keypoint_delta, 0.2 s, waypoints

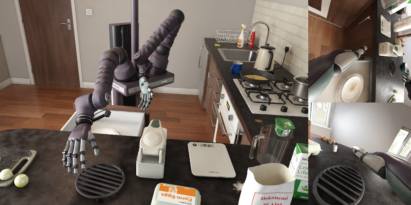R -219 600 717, 24 87 -44, -18 -40 -90, 15, tips 77 100 97, 31 125 135, 5 134 144, -20 126 137, -45 106 117. L -82 560 1254, -52 17 -83, -63 -74 25, 15, tips 77 -100 97, 31 -125 135, 6 -134 143, -20 -126 137, -45 -106 117. Camera 816, 1 43 90, 100 -3 0

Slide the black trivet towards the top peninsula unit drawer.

R511507489494492474488487478t500500500i500500500m500499500r500500501l500501500 L516493503498501501492494503i500500501m500500501l500500500
